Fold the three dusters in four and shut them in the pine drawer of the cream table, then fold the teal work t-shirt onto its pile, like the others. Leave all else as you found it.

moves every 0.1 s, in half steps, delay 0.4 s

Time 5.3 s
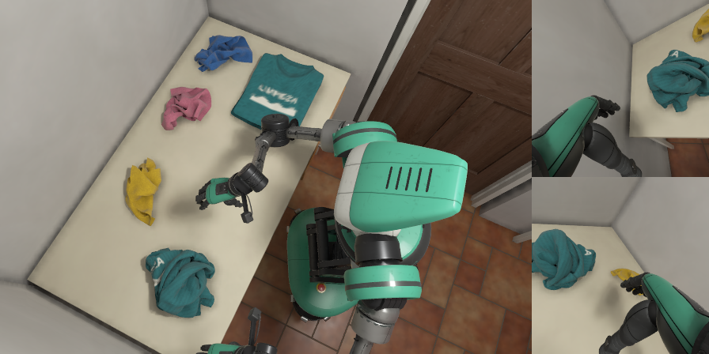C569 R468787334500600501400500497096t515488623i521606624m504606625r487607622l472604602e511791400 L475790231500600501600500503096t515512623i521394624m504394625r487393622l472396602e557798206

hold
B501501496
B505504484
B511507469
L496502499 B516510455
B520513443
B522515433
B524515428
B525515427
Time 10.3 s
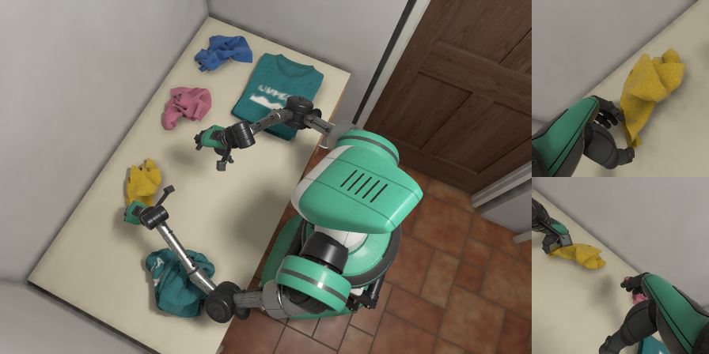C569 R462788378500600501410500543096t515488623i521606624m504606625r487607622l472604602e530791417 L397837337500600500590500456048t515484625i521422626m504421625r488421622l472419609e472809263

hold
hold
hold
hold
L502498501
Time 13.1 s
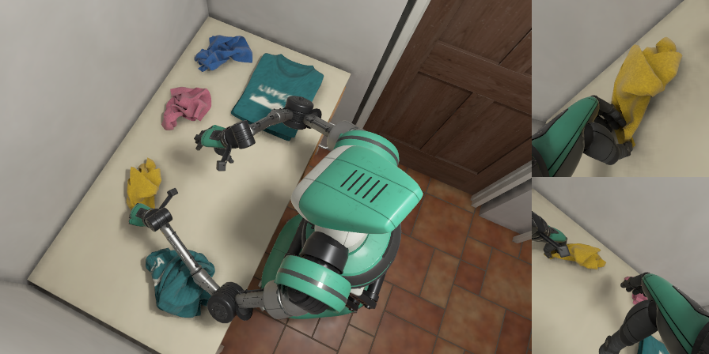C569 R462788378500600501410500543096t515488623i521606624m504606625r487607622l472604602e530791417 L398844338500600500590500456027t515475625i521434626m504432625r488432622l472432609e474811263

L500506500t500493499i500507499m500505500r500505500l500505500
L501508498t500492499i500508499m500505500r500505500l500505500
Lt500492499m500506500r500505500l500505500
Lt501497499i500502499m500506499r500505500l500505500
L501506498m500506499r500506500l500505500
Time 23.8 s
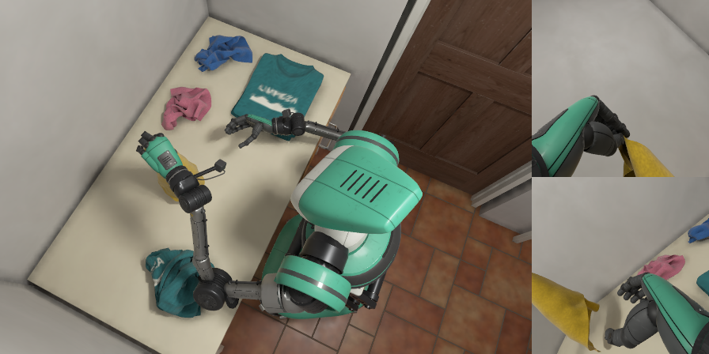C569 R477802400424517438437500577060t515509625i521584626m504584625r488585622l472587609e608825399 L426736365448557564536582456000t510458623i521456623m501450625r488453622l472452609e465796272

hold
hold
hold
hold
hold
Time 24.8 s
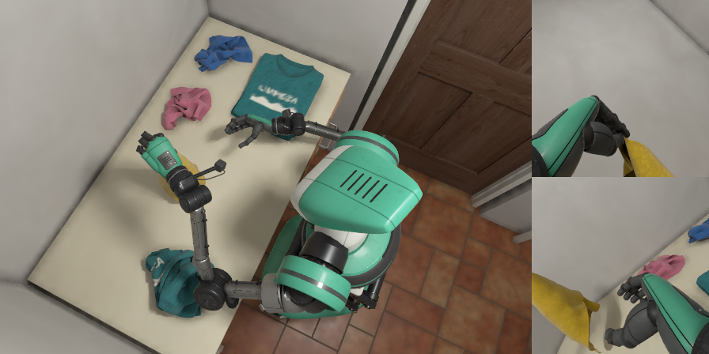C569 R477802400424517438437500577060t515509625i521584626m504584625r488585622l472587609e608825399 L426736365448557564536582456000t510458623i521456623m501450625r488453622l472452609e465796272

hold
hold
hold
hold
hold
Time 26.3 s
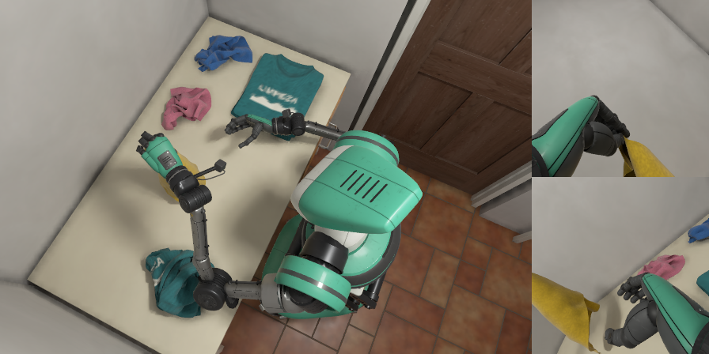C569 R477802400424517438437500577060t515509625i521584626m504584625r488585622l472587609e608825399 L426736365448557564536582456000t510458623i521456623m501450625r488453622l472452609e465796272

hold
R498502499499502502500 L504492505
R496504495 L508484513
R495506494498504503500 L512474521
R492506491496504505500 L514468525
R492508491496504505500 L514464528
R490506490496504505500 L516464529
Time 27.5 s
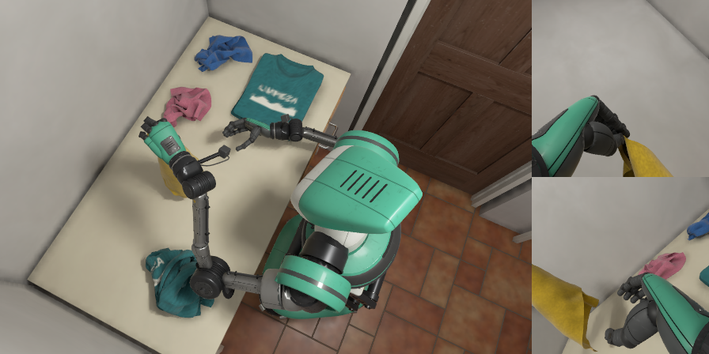C569 R474804398421512440440500580060t515509625i521584626m504584625r488585622l472587609e606829393 L430728372449558564537582455000t510458623i521456623m501450625r488453622l472452609e463789280

R490508490496506505500 L517464528e492448507
R492508491496506505500 L517464528e493446502
R493508490496504505500 L516464529e496444505
R490506490496504505500 L516462529e499444504
R492508491496504505500 L514466528e501448506
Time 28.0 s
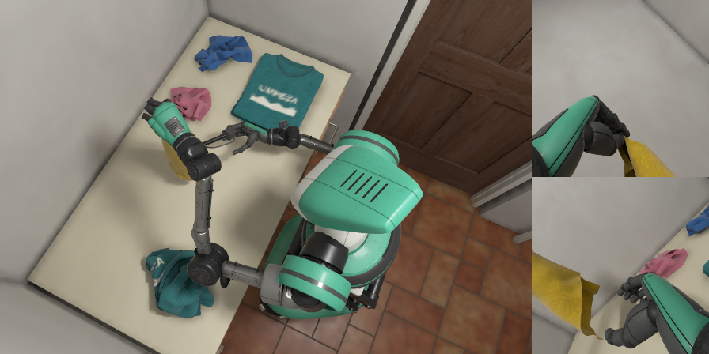C569 R472806395418507443443500582060t515509625i521584626m504584625r488585622l472587609e603832386 L434718380448558563537582455000t510458623i521456623m501450625r488453622l472452609e462779288

R493506492498504503500 L512472521e502456504
R495506494499502502500 L508480516e502470501
L506488509
L502496501499502502500
hold
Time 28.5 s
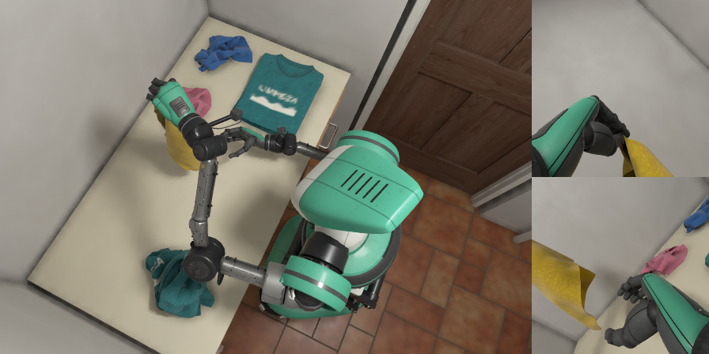C569 R469808393416501446446500584060t515509625i521584626m504584625r488585622l472587609e601835378 L438709388448558563537582456000t510458623i521456623m501450625r488453622l472452609e461764289

hold
hold
hold
hold
hold
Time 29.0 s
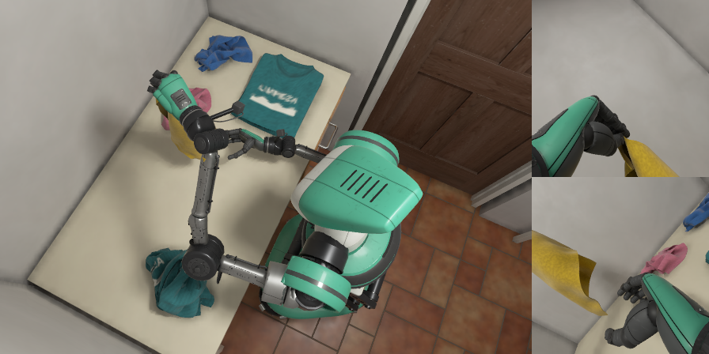C569 R468809392415500447447500585060t515509625i521584626m504584625r488585622l472587609e600835377 L439706390449558564536582455000t510458623i521456623m501450625r488453622l472452609e462760289

hold
hold
hold
hold
hold
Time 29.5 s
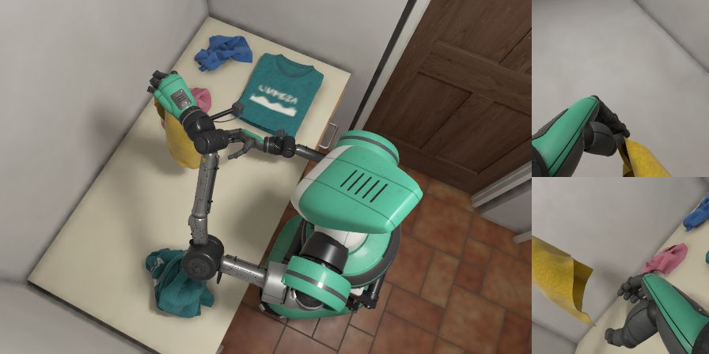C569 R468809392415500447447500585060t515509625i521584626m504584625r488585622l472587609e600835377 L439706390449558564536582455000t510458623i521456623m501450625r488453622l472452609e462760289

hold
hold
hold
hold
hold
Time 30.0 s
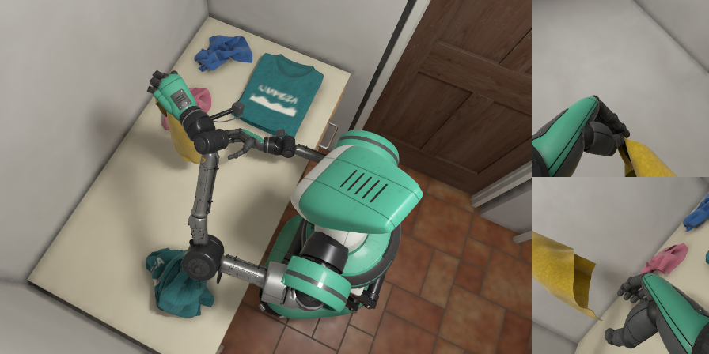C569 R468809392415500447447500585060t515509625i521584626m504584625r488585622l472587609e600835377 L439706390449558564536582455000t510458623i521456623m501450625r488453622l472452609e462760289

hold
hold
hold
hold
hold
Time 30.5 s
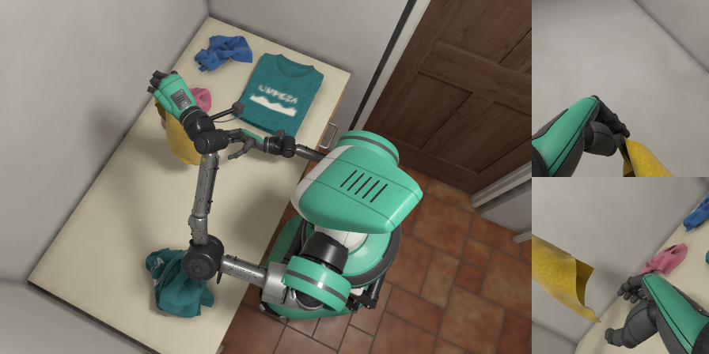C569 R468809392415500447447500585060t515509625i521584626m504584625r488585622l472587609e600835377 L439706390449558564536582455000t510458623i521456623m501450625r488453622l472452609e462760289

hold
hold
hold
hold
hold
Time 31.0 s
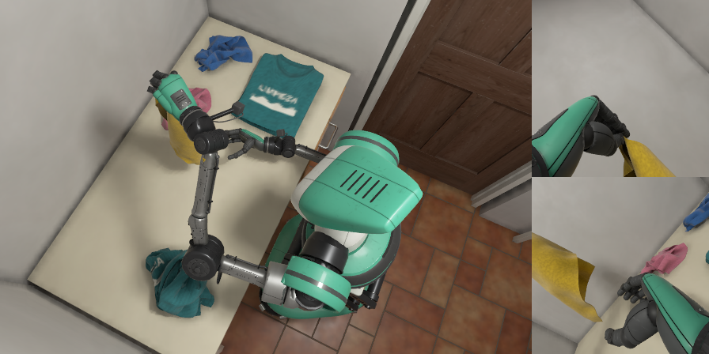C569 R468809392415500447447500585060t515509625i521584626m504584625r488585622l472587609e600835377 L439706390449558564536582455000t510458623i521456623m501450625r488453622l472452609e462760289

hold
hold
hold
hold
hold
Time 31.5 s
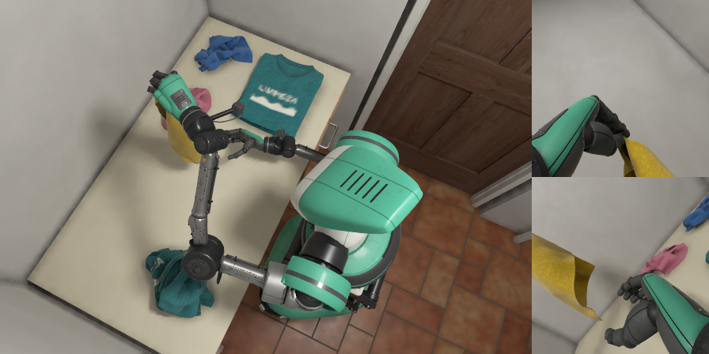C569 R468809392415500447447500585060t515509625i521584626m504584625r488585622l472587609e600835377 L439706390449558564536582455000t510458623i521456623m501450625r488453622l472452609e462760289

hold
hold
hold
hold
hold
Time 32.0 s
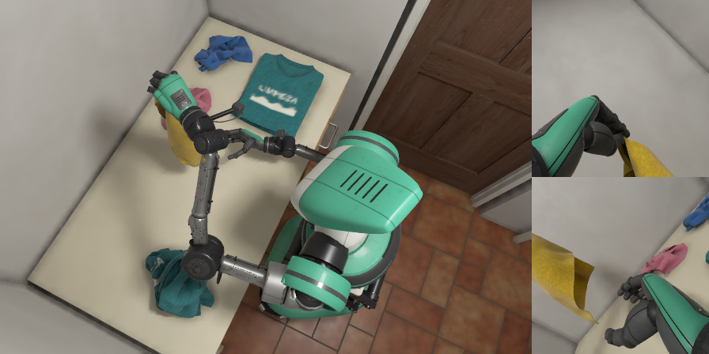C569 R468809392415500447447500585060t515509625i521584626m504584625r488585622l472587609e600835377 L439706390449558564536582455000t510458623i521456623m501450625r488453622l472452609e462760289

hold
hold
hold
hold
hold
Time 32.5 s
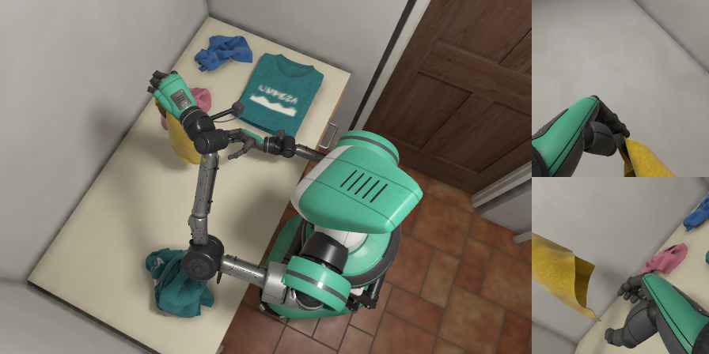C569 R468809392415500447447500585060t515509625i521584626m504584625r488585622l472587609e600835377 L439706390449558564536582455000t510458623i521456623m501450625r488453622l472452609e462760289

hold
hold
hold
hold
hold
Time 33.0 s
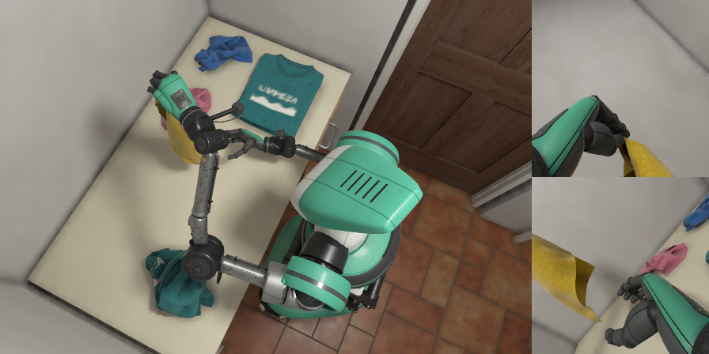C569 R468809392415500447447500585060t515509625i521584626m504584625r488585622l472587609e600835377 L439706390449558564536582455000t510458623i521456623m501450625r488453622l472452609e462760289

hold
hold
hold
hold
hold
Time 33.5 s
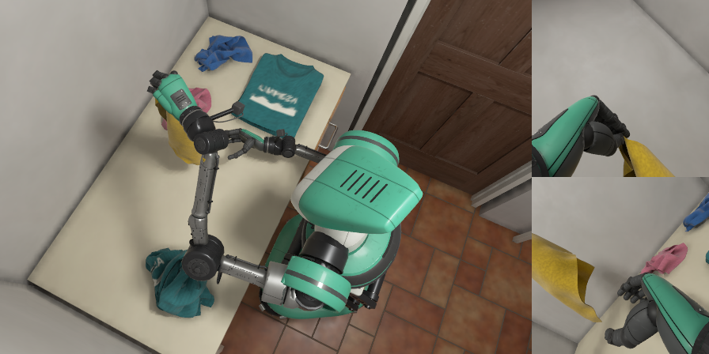C569 R468809392415500447447500585060t515509625i521584626m504584625r488585622l472587609e600835377 L439706390449558564536582455000t510458623i521456623m501450625r488453622l472452609e462760289

hold
hold
hold
hold
hold
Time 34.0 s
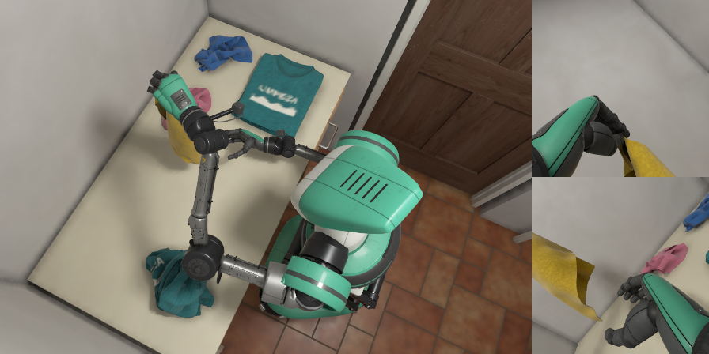C569 R468809392415500447447500585060t515509625i521584626m504584625r488585622l472587609e600835377 L439706390449558564536582455000t510458623i521456623m501450625r488453622l472452609e462760289

hold
hold
hold
hold
R492498494t500503500i500497500m500497500r500497500l500495500
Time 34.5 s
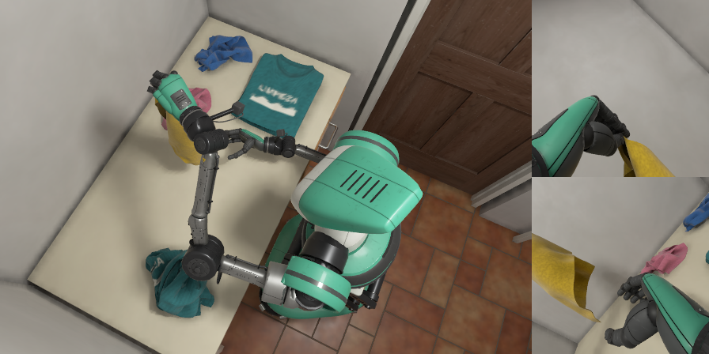C569 R468809392415500447447500585060t515509625i521584626m504584625r488585622l472587609e600835377 L439706390449558564536582455000t510458623i521456623m501450625r488453622l472452609e462760289

R483496490t500504500i500496500m500495500r500495500l500493500
R473496482t500504500i500496500m500495500r500495500l500494500e473508492 L500498500
R467496478t500504500i500495500m500495500r500495500e468508496
R464496475t500504500m500497500e464508498
R462496474t501509499i500495499m500497499e462508497
R462496474t500501500i500499500m500499500e462506497
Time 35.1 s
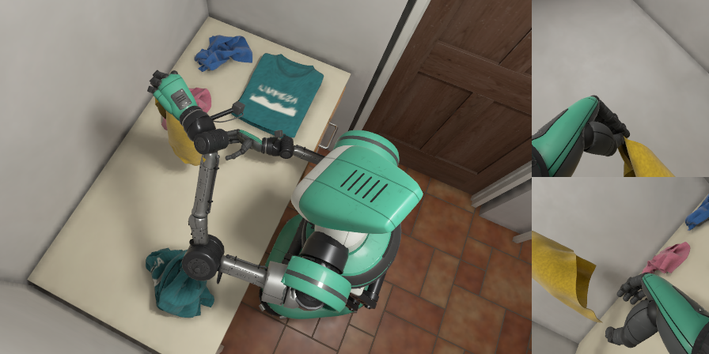C569 R466808391415500447447500585054t515512625i521581626m504581625r488581622l472581609e598836375 L439706390449558564536582455000t510458623i521456623m501450625r488453622l472452609e462760289

R464494475t500499500e464504498
R464496475m500501500e464504498
R465496476e464504498
R470496480e471502498
R479496484e480500500
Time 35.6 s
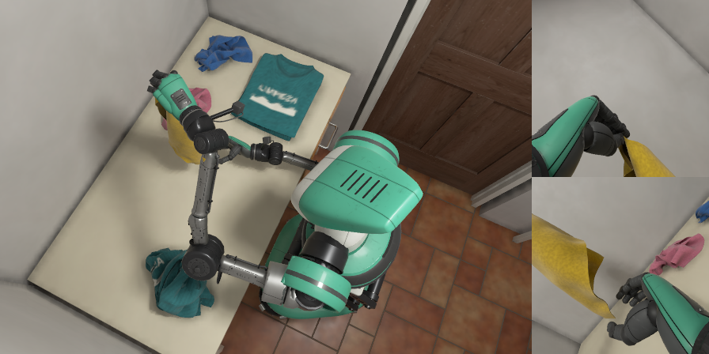C569 R456807384415500447447500585043t515518624i521576625m504576625r488577622l472580609e589838375 L439706390449558564536582455000t510458623i521456623m501450625r488453622l472452609e462760289

R490496493e490500500
hold
R500500500
hold
hold
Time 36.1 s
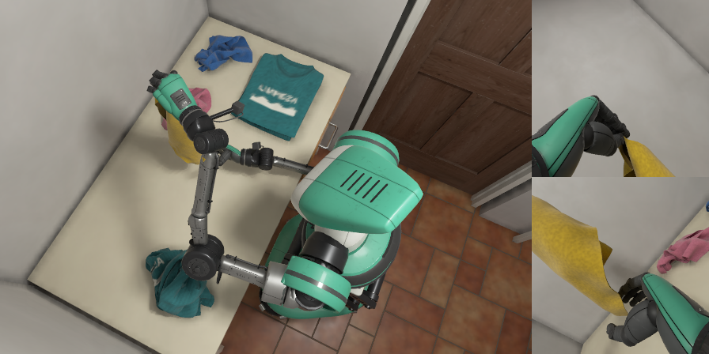C569 R448806379415500447447500585045t515517624i521577626m504577625r488577622l472580609e581839375 L439706390449558564536582455000t510458623i521456623m501450625r488453622l472452609e462759289

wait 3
Rt500505500i500495500m500496500r500495500l500494500
hold
Rt500505500i500494500m500496500r500495500l500494500
Rt500504500i500494500m500496500r500495500l500494500
Rt500504500i500494500m500496500r500495500l500494500
